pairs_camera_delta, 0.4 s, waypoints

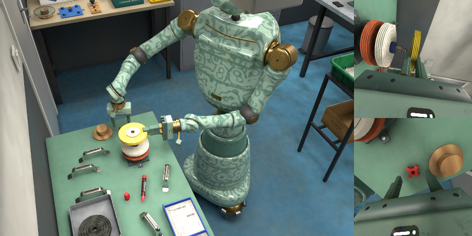R -272 29 1647, 0 73 68, -100 5 -6, 60. L -139 59 1479, -97 16 -16, 0 -72 -69, 13. Base. Camera 1220, 0 -72 -69

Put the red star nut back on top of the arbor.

R: position x=+0 y=+28 z=+30 rotation rx=+0.0 ry=+0.4 rz=+0.3 | L: position x=+3 y=+7 z=+9 rotation rx=+0.0 ry=-0.2 rz=+0.2 grip=-13 | base forward=+0 left=+0 turn_left=+0.0
